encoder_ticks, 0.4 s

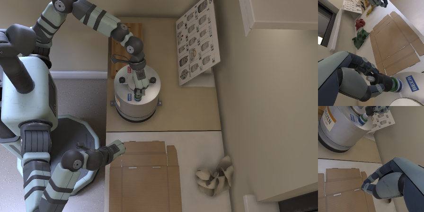R joints 159 78 68 133 78 -26 -60, 360 -265 1047, 0 0 -100, 83 56 0, 0, tips 13 37 104, 14 46 105, 5 37 57, -8 35 50. L joints 151 8 31 92 -12 -44 -45, 478 -18 1075, -1 1 -100, -23 97 2, 18, tips 13 -23 104, 20 -52 105, 5 -54 105, -8 -36 47. Torso joints 653. Base. Camera 372 -599 2264, 14 38 -91, 99 -14 9
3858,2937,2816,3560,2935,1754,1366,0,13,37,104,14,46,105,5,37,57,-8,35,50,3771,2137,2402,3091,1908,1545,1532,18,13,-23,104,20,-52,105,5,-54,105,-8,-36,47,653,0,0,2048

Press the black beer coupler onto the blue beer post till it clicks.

3858,2937,2816,3561,2935,1754,1366,0,13,39,103,14,44,104,5,37,57,-8,35,50,3771,2162,2413,3123,1916,1592,1508,3,14,-38,100,19,-45,103,5,-45,101,-8,-35,47,653,0,0,2048
